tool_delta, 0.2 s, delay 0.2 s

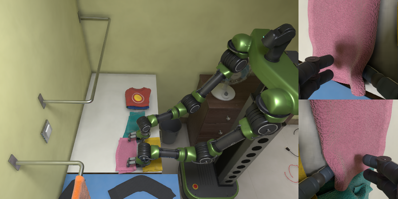R -48 1265 776, -55 83 9, -83 -55 -1, 38, tips 0 -27 145, 12 28 146, -12 28 146. L -44 1265 592, -55 83 9, 83 55 1, 37, tips 0 26 145, 12 -28 147, -12 -28 146. Base. Camera 2075, 3 73 68, 100 -5 0

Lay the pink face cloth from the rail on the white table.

R498495487496500500507t500494502i500500500m500501500 L502505486504500500507t500507501i500499500m500500500
